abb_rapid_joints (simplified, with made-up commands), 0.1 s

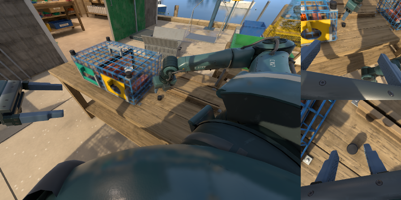R joints 99 81 -114 123 -116 69 70, 412 -376 81, 32 -12 -94, -38 -93 0, 48. L joints 48 30 -28 106 -76 82 -39, 424 40 271, -11 -89 -44, -99 13 -2, 110. Torso joints 311. Base. Head -38 48. Camera 91 -49 497, 53 -41 -74, -62 -79 0
T_ROB_R: MoveAbsJ [98.6,80.9,-113.6,122.9,-116.4,68.7,70.5], v10, fine, tool0;
T_ROB_R: g_MoveTo 48.2;
T_ROB_L: MoveAbsJ [48.2,30.5,-28.1,106.4,-75.7,82.3,-39.5], v10, fine, tool0;
T_ROB_L: g_MoveTo 110.0;
Set_torso [311.1];
Set_base [0.0,0.0,0.0];
Set_head [-38.0,48.0];

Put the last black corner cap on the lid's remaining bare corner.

T_ROB_R: MoveAbsJ [98.6,80.7,-113.6,122.8,-116.3,68.9,70.0], v10, fine, tool0;
Set_base [0.2,0.1,0.0];
